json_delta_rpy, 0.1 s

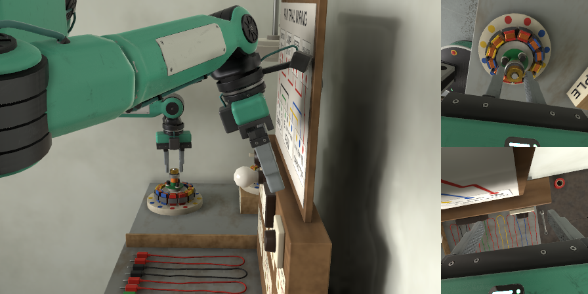R 573 -246 410, 35 0 -94, 0 -100 0, 110. L 337 533 127, 0 0 -100, 99 17 0, 34. Base. Camera 502 -928 653, -1 96 -30, 100 1 1

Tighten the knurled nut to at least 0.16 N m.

{"left": {"position": {"x": 0.0, "y": 0.8, "z": -0.1}, "rotation": {"roll": 0.2, "pitch": -0.1, "yaw": 6.4}, "grip": 0.00}}
